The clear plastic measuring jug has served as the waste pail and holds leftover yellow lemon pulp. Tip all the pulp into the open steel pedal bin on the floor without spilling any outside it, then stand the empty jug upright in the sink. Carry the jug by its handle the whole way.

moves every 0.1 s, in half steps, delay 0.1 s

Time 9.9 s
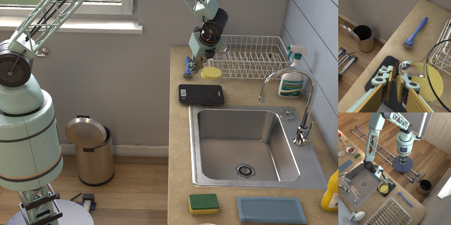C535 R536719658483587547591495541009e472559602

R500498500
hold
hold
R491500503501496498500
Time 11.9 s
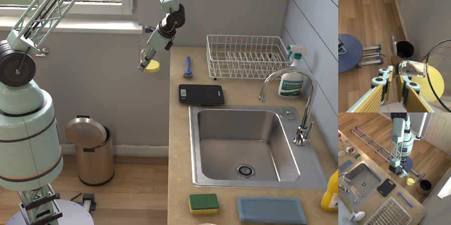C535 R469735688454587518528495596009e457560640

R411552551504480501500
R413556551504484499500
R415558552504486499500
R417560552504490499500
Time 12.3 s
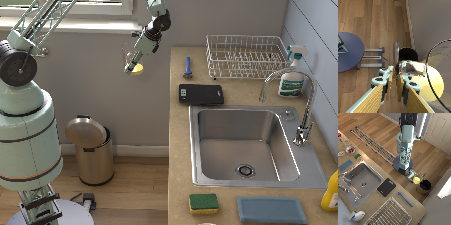C535 R451747699452587512515494599009e453566656

R420564551502492501500
R422566552
R423568552500500500500
R426570551501504498500
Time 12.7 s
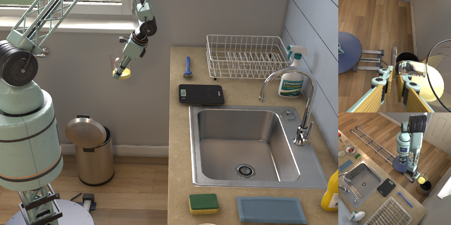C535 R434761710452587509511496599009e448576673

R424572551498508499500
R425574547496516499500
R427574547494520500500
R430574546492526499500
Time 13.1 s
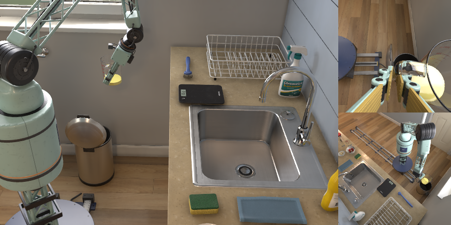C535 R419776720453588508519502598009e441588689

R432572545489530501500
R435570544489534503500
R440568541489536503500
R443564538488538504500
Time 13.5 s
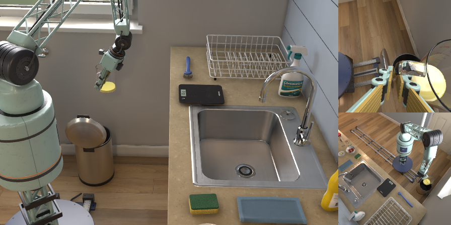C535 R405791729454588508540512591009e433600703

R444558534486538504500
R449554532488538504500
R450554530488538504500
R452554530489538507500
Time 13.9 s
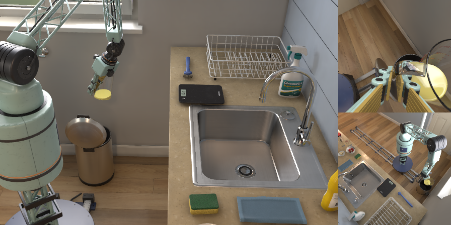C535 R393804735454588510561524575009e426612713

R452550530489538509500
R452550530489538509500
R450550530489538509500
R448552531490538511500
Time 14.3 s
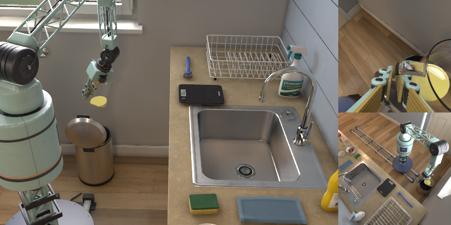C535 R383815741451586513576536554009e420624721

R448552529490538511500
R448552531491538514500
R445554532491538514500
R442558534491538514500
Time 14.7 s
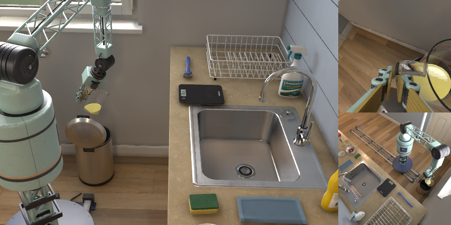C535 R371826747446583518583548529009e414638727

R440558535493538515500
R441558537495538515500
R439562537494538517500
R440560535497536516500
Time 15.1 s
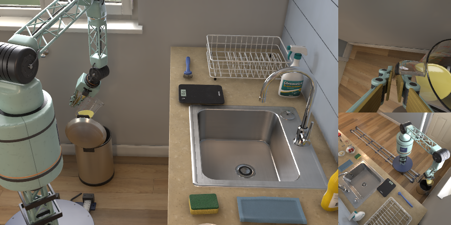C535 R358839754442577526581558505009e407655733

R442558534497532516500
R448552529498528512500
R455548527498526512500
R465536522501522509500
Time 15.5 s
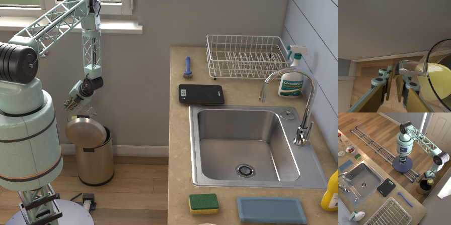C535 R346850760440572535574567488009e398671736

R475528519502516507500
R482518511501512504500
R489510507499508502500
R497504503
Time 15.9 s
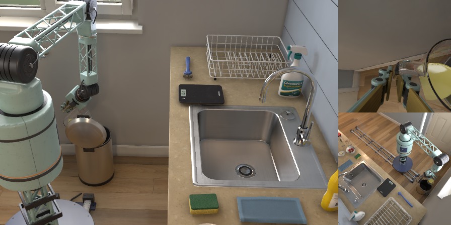C535 R342855763441569541569570482009e394678737

hold
hold
hold
hold
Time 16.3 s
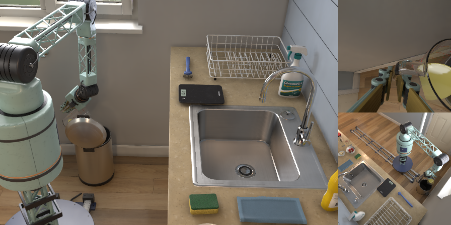C535 R342855763441569541569570482009e394679737

R502496501499500504500
R503494499497502508500
R509492499497502514500
R513490500497502520500
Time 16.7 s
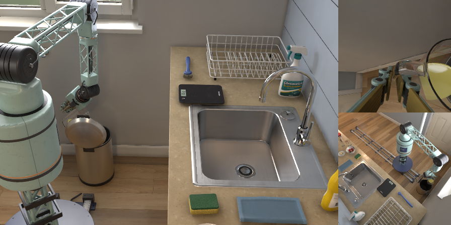C535 R343854763438567540565573480009e397680736

R520488504497502527500
R523488506497502527500
R524490504497502527500
R523490506498504525500
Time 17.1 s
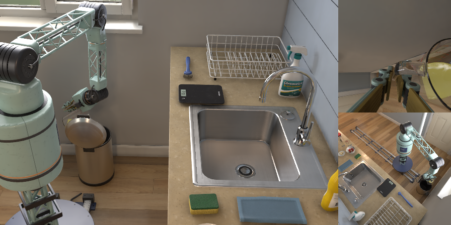C535 R347852764426555539550584477009e410688733

R525492506499504523500
R525492506499504523500
R528490505501504523500
R528488503501504523500
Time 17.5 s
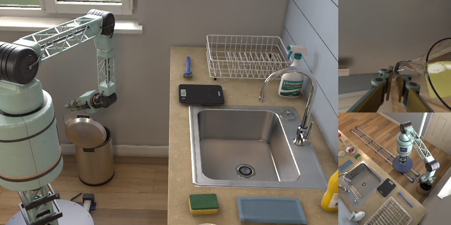C535 R352851765419542540535591475009e419697728

R530486504499504523500
R528486503499504523500
R530484506499504523500
R530484504499504523500
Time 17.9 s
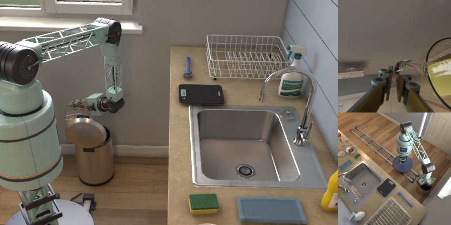C535 R358848766413528541518595474009e427706723

R532482504501504523500
R535482503501506523500
R537484504500506525500
R540486505499506527500
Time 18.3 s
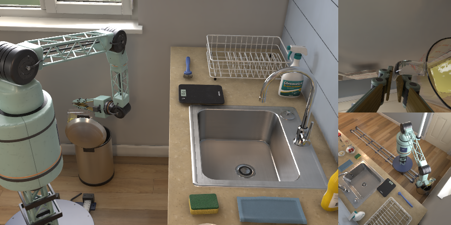C535 R365844767411514543502596473009e433715717

R543488504500506532500
R547486503499506534500
R549490504501508534500
R547492503501508534500
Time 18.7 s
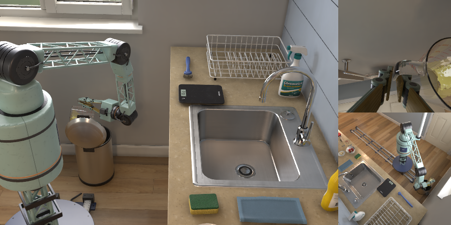C535 R374842767410494544480594472009e438731709

R540496501501508528500
R529498501499506521500
R515498501
R506498500500504506500
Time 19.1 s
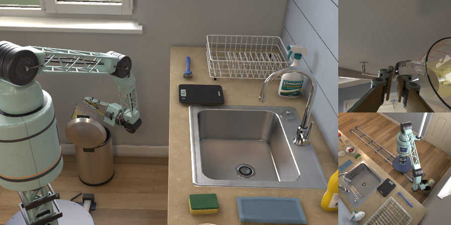C535 R381841767413481546466590473009e438743703

hold
hold
hold
hold
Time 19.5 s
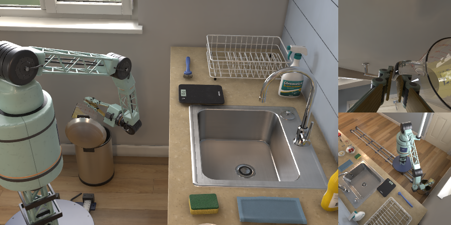C535 R381841767414480547464590473009e438743703

hold
hold
hold
hold
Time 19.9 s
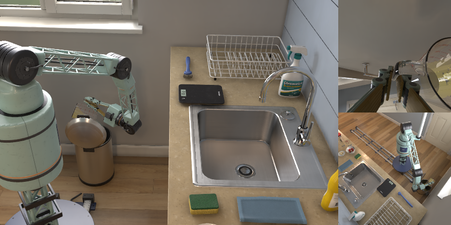C535 R381841767414480547465590473009e438743703

R500500500499500502500
hold
hold
hold
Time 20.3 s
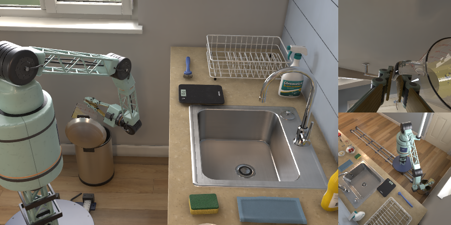C535 R381841767414480547464589473009e438744703

hold
hold
hold
hold
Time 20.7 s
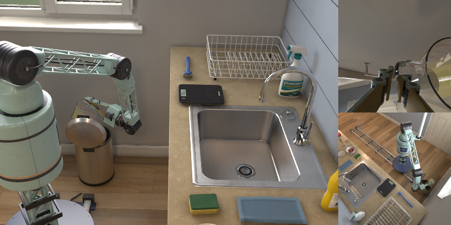C535 R381841767414480548464589473009e438744703

hold
hold
hold
hold
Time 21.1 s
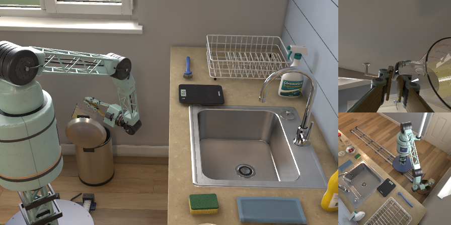C535 R381841767414480547464589473009e438744703

hold
hold
hold
hold
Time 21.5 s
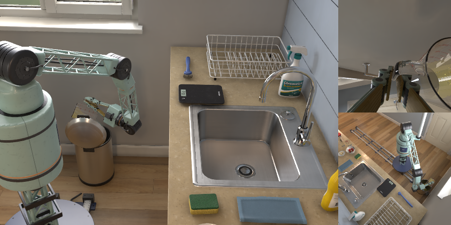C535 R381841767414480547464589473009e438744703

hold
hold
hold
hold
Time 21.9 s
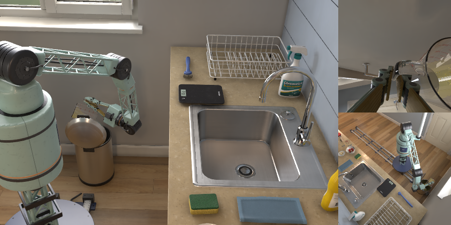C535 R381841767414480547464589473009e438744703

hold
hold
hold
hold
